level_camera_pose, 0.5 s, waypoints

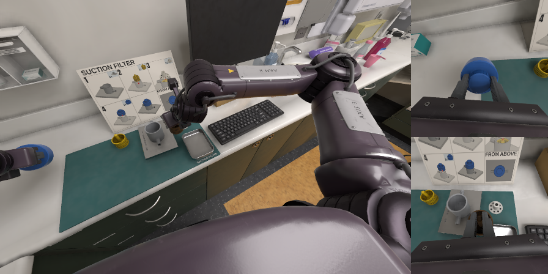R -121 376 384, -41 71 57, 81 0 59, 11. L -536 365 203, -49 71 51, 85 27 45, 43. Base. Camera 548, 0 79 61, 100 0 0
R470594346459571557581500559011 L366591301451571551585527545043 B500500500

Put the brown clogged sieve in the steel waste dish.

R489606342464571560585500552000 L366591301451571551585527545033
